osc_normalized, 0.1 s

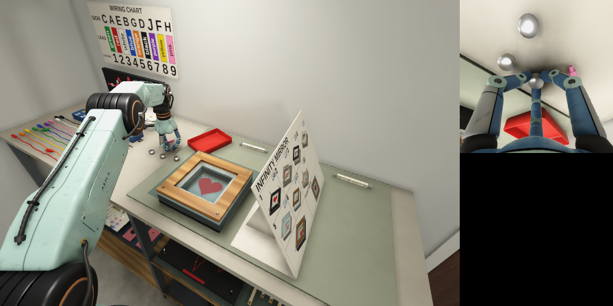R 665 -47 862, -1 -1 -100, 92 -40 -1, 19, tips 0 -17 146, 14 8 146, -17 9 146. Base. Camera -147 -245 1445, 79 -8 -61, -7 -100 3

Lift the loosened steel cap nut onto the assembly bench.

[-0.001, -0.001, -0.011, 0.000, 0.000, 0.000, 0.94, 0.000, -0.010, 0.005, 0.023, 0.006, 0.017, -0.017, 0.005, 0.011, 0.000, 0.000, 0.000]
